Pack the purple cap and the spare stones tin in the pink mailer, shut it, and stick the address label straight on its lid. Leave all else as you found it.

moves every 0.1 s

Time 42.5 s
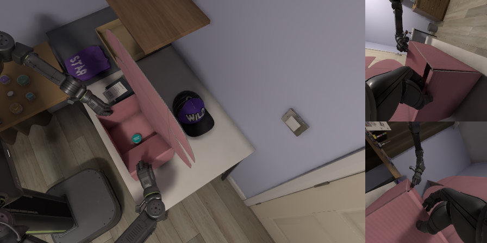C566 R459752305495573569458436565029t513519604i520560605m505560605r492534555l482532550e423718211 L412755375545585528447500585007t512471604i518451605m503452605r492464547l482465543e320686411

R502500497502507491500
R501500498501504495500 Li498516493
Li497514494m498515492
hold
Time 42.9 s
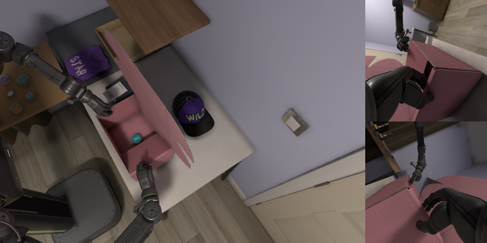C566 R460752305503572569458438566029t513519604i520560605m505560605r492534555l482532550e421719208 L412755375545585528446500584007t514471604i522452605m509452604r492464547l482465543e320686411

Ri500499500 Li495512495m496517490
Rt500498500i500501501m500502500 Li496514494
R502499496503503496500i500502501
R506499490506506491500t500498500m500502500e487510492
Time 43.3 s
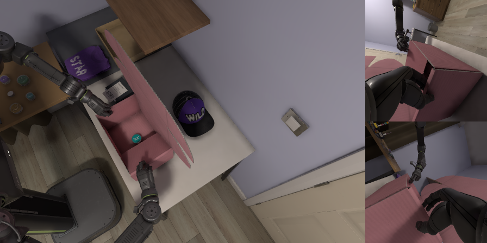C566 R461752304506571571457438566032t513517604i520562606m505562605r492534555l482532550e421719208 L412755375545585528446500584007t514471604i522452605m507452605r492464547l482465543e320686411

R509499484509508490500i500501500e481516490 Lm498516491
R510501481510509491500e479520492
R511503481510508495500i500498499e480522498 Lm499515492
R511505481510506499500e482523504 Lm501513493
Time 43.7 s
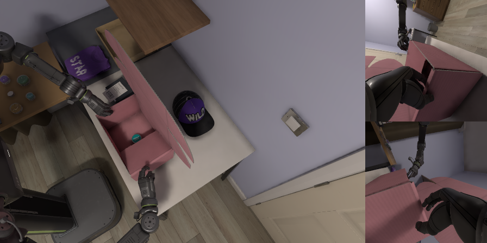C566 R465752298519561577458434563033t513517604i520562605m505562605r492534555l482532550e414725204 L412755375545585528446500584007t513471604i522452605m501452605r492464547l482465543e320686411

R510507481510504501500e484523508 Lt503468483m503511494
R510507482510504502500e485522511
R503500482508504500500e483517503
R494489482505505497500e478511492 Lm499515492
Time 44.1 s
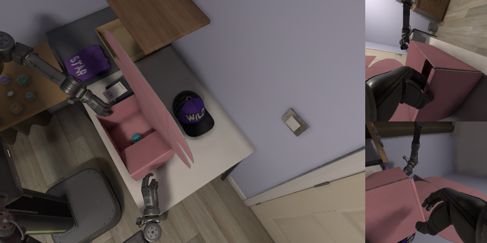C566 R468754292522552582461427557033t513517604i520562605m505562605r492534555l482532550e408732207 L412755376545585528446500584007t514471604i522451606m506451605r492464547l482465543e320686411

R480486479504507493500e465511481
R468491475503510490500e450513476 Lm498516491
R460497472503512487500e439513474
R457501471503513486500e435510476
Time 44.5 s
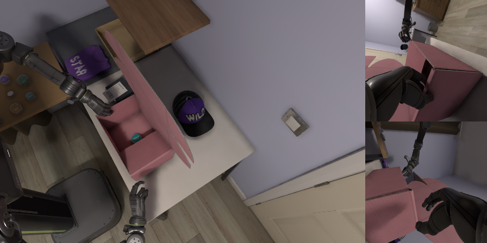C566 R458750283538546580460430559033t513517604i520562605m505562605r492534555l482532550e392736199 L412755375545585528446500584007t513471604i522451606m502452605r492464547l482465543e320686411

R460507479501512482500 Lm501513494
R465515490497512479500
R473521503493511476500
R479525512490510475500 Li495516493
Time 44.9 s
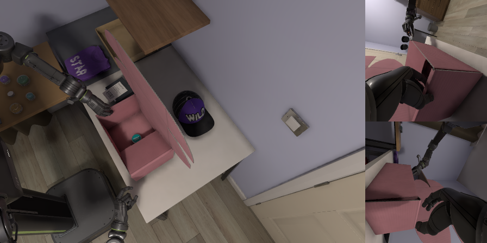C566 R447756280560537571453444568033t513517604i520562605m505562605r492534555l482532550e372740196 L412755375545585528446500584007t513471604i522451606m502451605r492464547l482465543e320686411

R484525515489508477500
R488522514490506480500e481509512
R492514509494504487500e489505507 Lt503469484i497517492m502514493
R495507504497502493500e495502503
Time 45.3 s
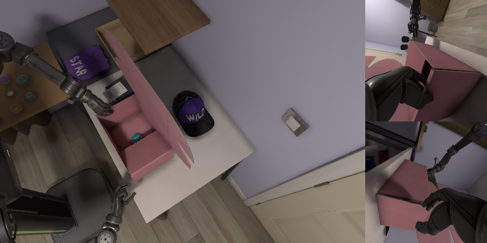C566 R444762284572529563448463577033t513517604i520562605m505562605r492534555l482532550e364743200 L412755376545585528447500585007t512471604i522452605m501452605r492464547l482465543e320686411

Re499501501
Li494515493m504512493
hold
Rt500501500m500499500
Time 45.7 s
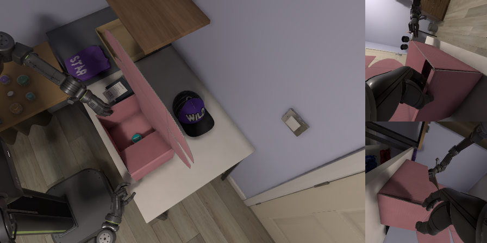C566 R444763284573528562448464577033t513517604i520562605m505562605r492534555l482532550e363744201 L412755375545585528446500584007t513471604i521451605m504451605r492464547l482465543e320686411

R505500504501501498500t500505500i500496500m500495500 Li496517492m501514492
R513501509503502495500
R519502514505503493500t500504500i500496500m500495500
R521501515506503492500t500504500i500496500m500495500e504521538 Li498518492m496515491
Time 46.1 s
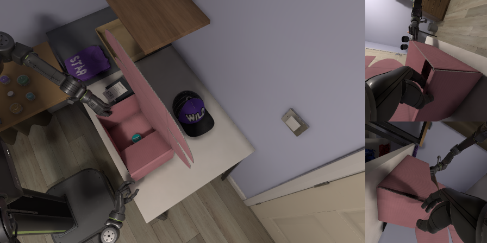C566 R448763287575523562448464577024t513521604i520558605m505557605r492534555l482532550e365747205 L412755375545585528446500584007t512471604i519451605m509452605r492464547l482465543e320686411

R516500512505503494500t500504500i500496500m500495500e502516532
Rt500504500i500496500m500495500e500509520
Rt500504500i500496500m500495500 Lt507469484i501520491m503513494
Rt500504500i500496500m500495500
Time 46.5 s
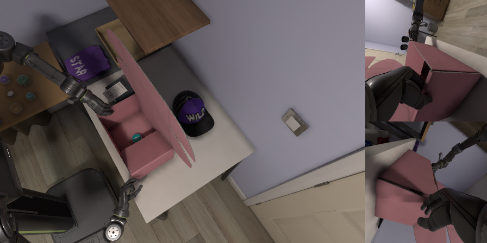C566 R452763290578517561448464577013t513526604i520553605m505551605r492534555l482532550e365751214 L412755375545585528447500585007t510471604i518451605m503451605r492464547l482465543e320686411

Rt500504500i500495500m500495500
Rt500504500i500495500m500495500 Li497517492m500514492
Rt499504500i500495500m500495500
Rt499504500i500495500m500495500 Lt503468483i496516493m498515492
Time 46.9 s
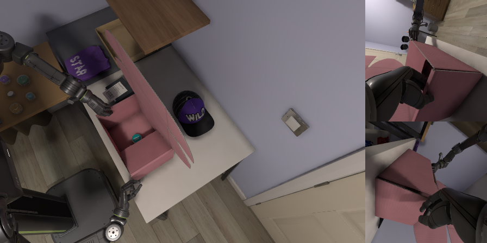C566 R452763290578517561448464577002t513531604i520547605m505545606r492534555l482532550e365751214 L412755376545585528446500584007t513472604i523452605m506452605r492464547l482465543e320686411

R501501497501500501500t500504500i500495500
R502502495504500502500t500505500i500495500 Lt503468483i494514494
R504503492507500504500t500503500i499498500
R505504491508500506500t501507498i499496499m500496498e500505512
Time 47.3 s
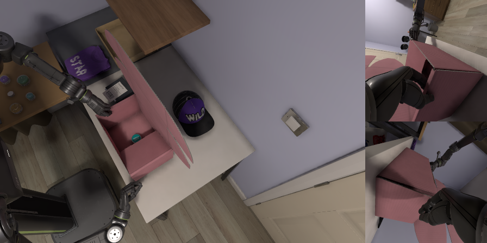C566 R453764288577516562449458575000t513534605i520542606m505543606r492534555l482532550e365752215 L412755376545585528446500584007t513471604i521452606m509452605r492464547l482465543e320686411

R506505490509500506500t501512495i498493497m499494496r500500498l500501498e500506514 Li495516493m496515491
R506506490509500507500t501509497i499496499m499496498l501500498e501506516
R506506491508500506500t500504499i500499500m500498500r500500497l501500498
R504505493507500505500t501504499m500498500l500500498 Lt505468483m501513493
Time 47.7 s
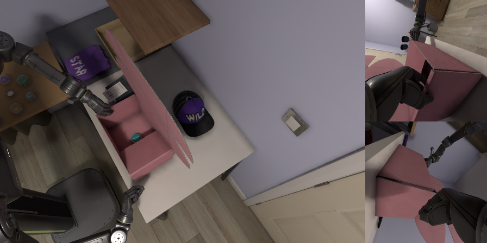C566 R455766285576515563452447570000t512535605i520541605m505542606r492534553l483533548e365753220 L412755376545585528446500584007t512471604i521452606m502452605r492464547l482465543e320686411

Rt501504499m500498499r500500498
Rt501503499m500499499l500501499
R500500499r500500501l500500501
Rt500504499r500500501
Rm500498499
hold
Rt500503499 Li495517492
hold
R500499499r500500501
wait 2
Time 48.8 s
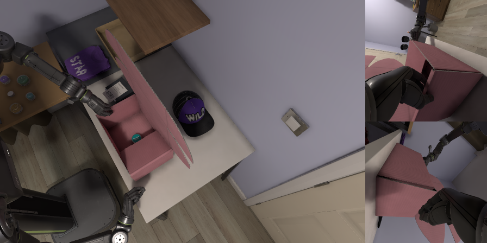C566 R456766284576515564453444569000t512535605i520541605m506542606r492534553l482533548e366754221 L412755376545585528446500584007t513471604i522452606m503452605r492464547l482465543e320686411

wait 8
Lt505468483i495518491
hold
hold
hold
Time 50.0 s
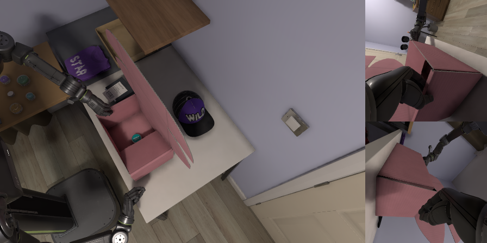C566 R456766284576515564453444569000t512535605i520541605m506542606r492534553l482533548e366754221 L412755376545585528447500585007t512471604i518452605m503452605r492464547l482465543e320686411

hold
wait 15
R487499497t500502499i499500500m500500499e487501502
R476499495498501498500t500495500i501507501m500507500r500500501l500500501
R470495499491501493500t500485500i501515501m501516501r500500502
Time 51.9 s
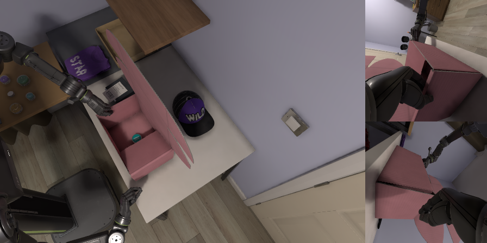C566 R451766283576515563453446570000t512533604i520544606m506545605r492534554l482533548e362754221 L412755375545585528447500585007t512471604i517452605m503452605r492464547l482465543e320686411

R471492505482501487500t500482500i501519500m500518501l500500501
R476489511476500484500m499514500l500500501e480492484
R481488514474501483500i499509499m499507499e487492483
R488489515477501484500l501500501e496493485
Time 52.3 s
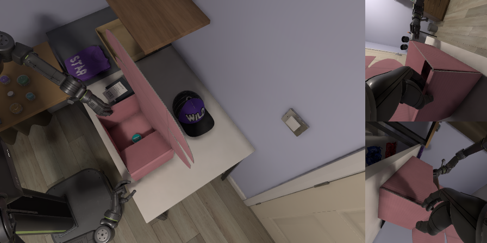C566 R444763286579518558447472580031t512517604i521561606m505561606r492534555l482533549e354751216 L412755375545585528447500585007t512471604i517452605m503452605r492464547l482465543e320686411

R493491514482500486500 Lt505468483
R497494509489500491500
hold
R500498501499500499500
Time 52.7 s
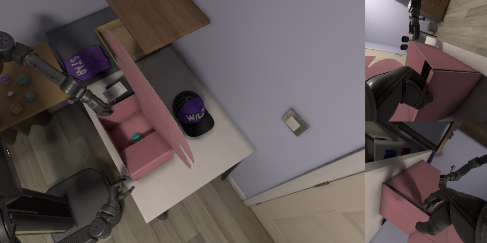C566 R442761290582517555446493584033t512516604i520562606m505562605r492534555l482533550e355750212 L412755376545585528447500585007t511471604i517452605m503452605r492464547l482465543e320686411

hold
hold
R502500501
R505500503
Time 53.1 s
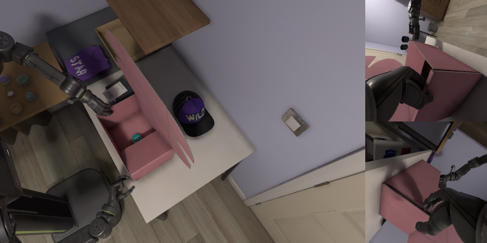C566 R443761291582517555446493584033t512516604i520562606m505562605r492534555l482533550e355750213 L412755376545585528447500585007t511471604i517452605m503452605r492464547l482465543e320686411

R507500504
R508500504
R507500502
R507500501
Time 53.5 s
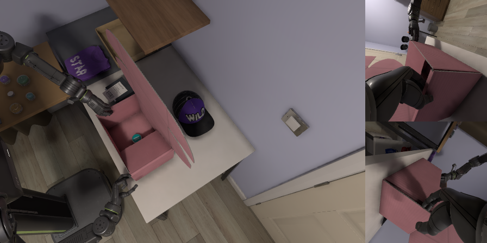C566 R446761292582517555445493583034t512516604i520562606m505563605r492534555l482533550e358751214 L412755375545585528447500585007t511471604i517452605m503452605r492464547l482465543e320686411

R507500499501499501500
R508500498502499501500
R508501497505500503500i500500499
R509501496507500505500
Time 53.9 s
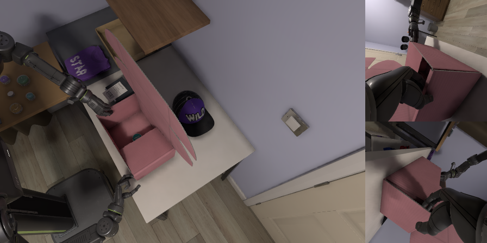C566 R449762292581517556445488583034t512516604i520563605m505563605r492534555l482533550e361751215 L412755375545585528447500584007t511471604i517451605m503452605r492464547l482465543e320686411

R508502496509500506500
R508501495509500506500 Lt504469483
hold
R502500498503501502500
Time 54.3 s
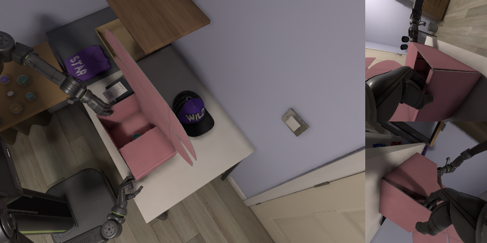C566 R451762291580517558446478581034t512516604i520562605m505563605r492534555l482533550e362753218 L412755376545585528446500584007t511471604i517451605m503451605r492464547l482465543e320686411

hold
hold
hold
R501501497507500504500t500505500i500496500m500495500
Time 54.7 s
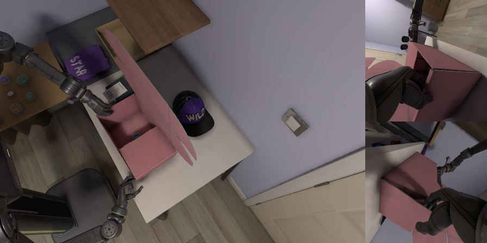C566 R451762291580517557447477581034t512516604i520562605m505563605r492534555l482533550e362753218 L412755376545585528446500584007t511471604i517451605m503451605r492464547l482465543e320686411

R502502496512500507500
R502502497511500507500t500505500m500501500
Rt500504500i500497501m500503500
Rt500504500i500497501
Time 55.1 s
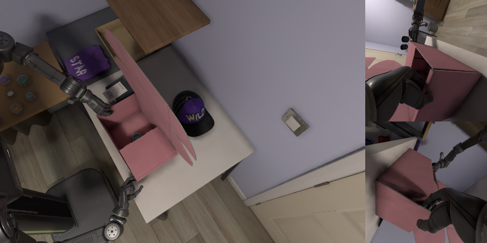C566 R452763290579516559449464578025t513522604i520558605m505562605r492534555l482533550e361754221 L412755376545585528446500584007t511471604i517451605m503451605r492464547l482465543e320686411

R499500499t500504500i500496500
Rt500504500i500494500
Rt500504500i500494500
Rt500504500i500494500
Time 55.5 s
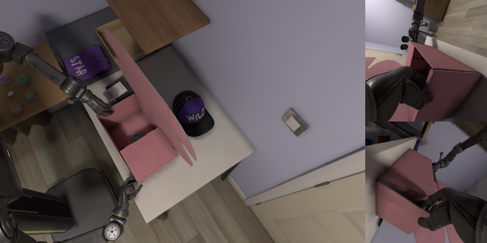C566 R452763290579516559449464578018t513527604i520552606m505562605r492534555l482533550e361754221 L412755376545585528446500584007t511471604i517451605m503451605r492464547l482465543e320686411

Rt500504500i500493500
Rt500504500i500493500
R500500499501500500500t500504500i500493500
R501501496503500502500t500504500i500494499
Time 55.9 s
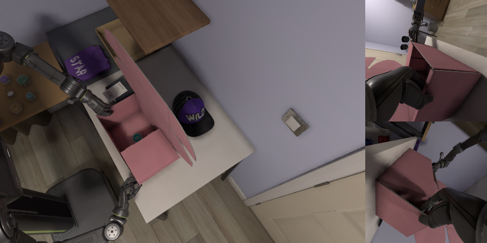C566 R452763290579516559449464578010t513531605i520545606m505562605r492534555l482533550e361754221 L412755376545585528446500584007t511471604i517451605m503451605r492464547l482465543e320686411

R503502494505500503500t500504500i500497499
R504503492507500505500t500504498i499496498m500497499
R505505491508500506500t501513495i497492497m500493498r500500498l500500499
R506506490509500506500t502520491i496488495m500490497l500500498
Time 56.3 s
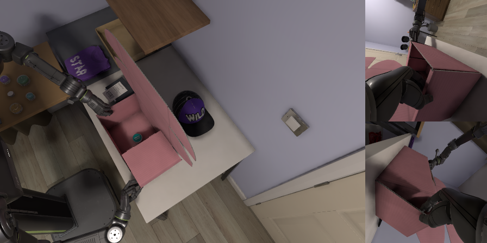C566 R454764287578516561451454574005t513533604i520545606m505558604r492534555l482533549e362754223 L412755376545585528446500584007t511471604i517451605m503451605r492464547l482465543e320686411

R506506490509500506500t503520491i496487495m500492498r500500497
R505505491508500505500i496484493m500494498l501500498
R503503493506500504500t503517492i496483493r500500498l501500498
R501502495504500502500r500500498 Lt503469484m501514493
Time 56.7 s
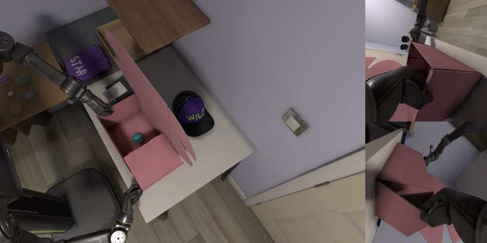C566 R455766285577514562454445570000t513536603i520546606m505551602r492534552l483533547e364755225 L412755376545585528446500584007t511471604i517451605m503451605r492464547l482465543e320686411

Ri495482492r500500498l500500498
hold
Rt502518492i493483493r500500498l500500498
hold
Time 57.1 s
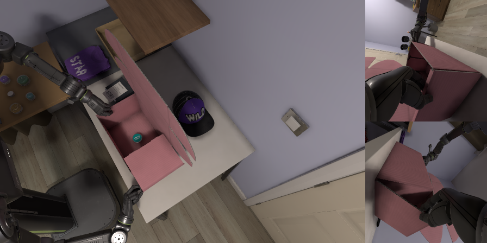C566 R456766284577514563454444569000t513535604i522544606m505550602r492534550l483533545e364755225 L412755376545585528446500584007t511471604i517451605m505451605r492464547l482465543e320686411

Lt502476489i499516493m500511494
Rt502520491r500501498l500501499 Lt500491497i500505498m500504498
Lt500501500i500499500m500499500
Lt500501500
Lt500501500i500498500m500498500
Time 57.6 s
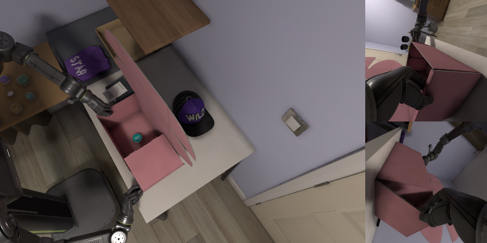C566 R456766284577514563454444569000t513534604i522544606m505550602r492535548l482534544e364755225 L412755376545585528446500584010t511473604i517450606m505450605r492464547l482465543e320686411

Rr499501499l500501499 Lt500501500i500498500m500498500
Lt500505500i500494500m500494500r500501501l500501501
Lt501511500i501490500m500489500r500501504l500502502
Lt501514500i502485500m500485500r500501503l500501502
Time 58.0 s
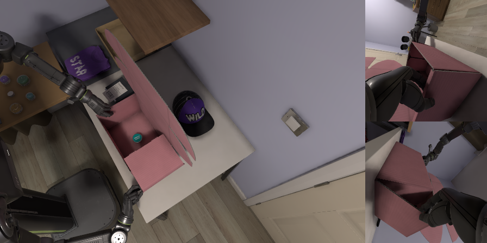C566 R456766284577514563454444569000t513534604i522544606m505550602r491535547l482535543e364755225 L412755376545585528446500584022t511478604i517444606m505444605r492465548l482466544e320686411

Lr500501505l501501504
Lr500501504
Lr500501504l501501503
Li501500500
Ll500500502
Rt503520491r500501500 Lr500500501
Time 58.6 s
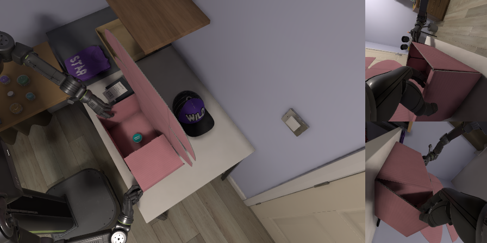C566 R456766284577514563454444569000t513534604i522544606m505550602r491535547l482535543e364755225 L412755376545585528446500584044t512489604i520433606m505432605r492466555l482467549e320686411

hold
L499497499
L499483499
L501468498499500499500
L509463493495500498500
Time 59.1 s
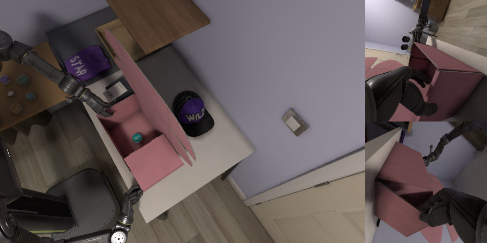C566 R456766284577514563454444569000t514534604i522543606m505550602r491536547l482535543e364755225 L412751375545585528446501584044t512489604i520433606m505432605r492466555l482467550e319683412

L519468487489500498500
L531483480482500496500
R500500500 L540496476477500495500
L546505473474500494500
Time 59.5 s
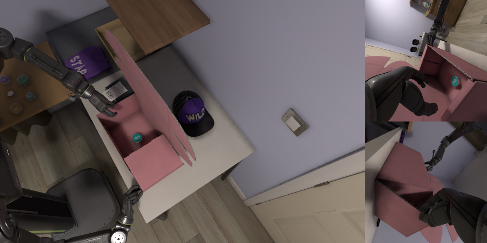C566 R455766284577514563454444569000t514534604i523543606m505550602r491536547l482535543e364755225 L421743369548587512447518583044t512489604i520433606m505432605r492466555l482467550e325681411

L547509472474500494500
L545514470476501494500
Rt504520491i493483493 L541519469480502495500
L539524467483503495500
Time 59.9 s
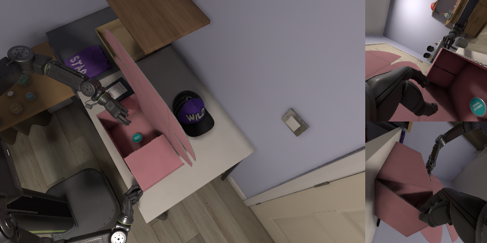C566 R455766284577514563454444569000t514534604i522544606m505550602r491536547l482535543e364755225 L437747358553584487450543575044t512489604i520433606m505432605r492466555l482467550e336702405

L538526466485503496500
L537526465485503497500e533550456
L537524464487503497500e535541453
L535517460491502498500e536527456
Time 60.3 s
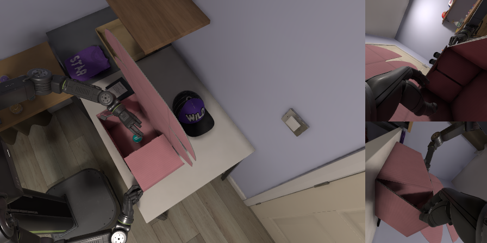C566 R456766284577514563454444569000t513534604i520544606m505550602r491536547l482535543e364755225 L451756346554578470455558568044t512489604i520433606m505432605r492466555l482467550e347720390

L532507457495500498500e534513463
L525485464
L517465472
L515454475501500500500
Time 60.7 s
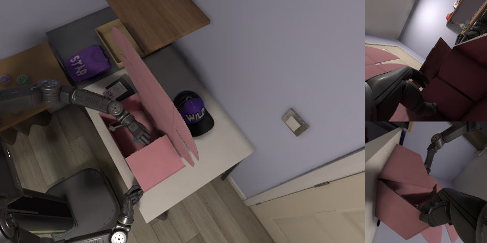C566 R456766284577514563454444569001t514534604i520544606m505550602r491536547l482535543e364755225 L461753333555576466455562565043t512489604i520433606m505433605r492466555l482467550e357721382

Rt504521490i496484493 L517457473502500501500m501499500
L520479470505500503500m501499500
L522505469507500505500e533479475
L522528475510499505500
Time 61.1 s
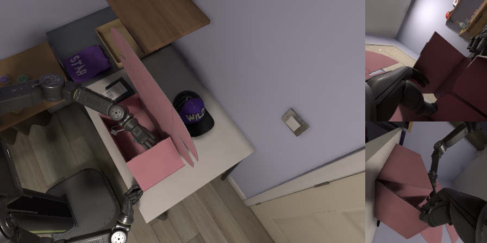C566 R456766284577514563454444569000t514534604i520544606m505550602r491536547l482535543e364755225 L468744323553579469454557568044t512489604i520433606m506432605r492466555l482467550e367711379

Rt503520491 L520540483511498504500
L515543493511497502500
L509539502509497500500
L498524512506498499500m499500500
